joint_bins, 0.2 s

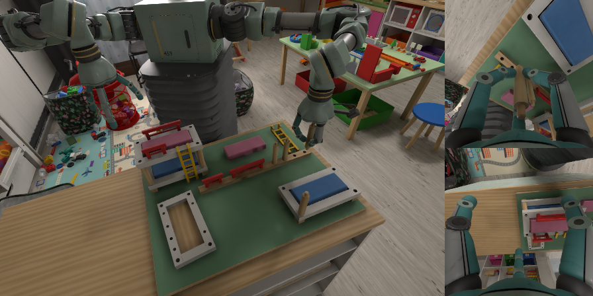R joints 103 23 -84 104 -117 121 131, 447 -64 268, 0 0 -100, 0 100 0, 142, tips 0 -82 147, 71 41 147, -71 41 147. L joints 63 88 -64 112 -126 108 8, 350 501 130, 0 0 -100, 94 34 0, 13, tips 0 15 145, 12 -7 145, -12 -7 145. Torso joints 326. Base. Camera 900 417 611, -68 -25 -69, -25 96 -10

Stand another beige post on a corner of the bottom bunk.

128 128 128 129 128 128 128 255 128 128 128 128 128 128 128 128 128 136 112 131 81 115 143 88 0 128 128 128 128 128 128 128 128 128 128 128 128 128
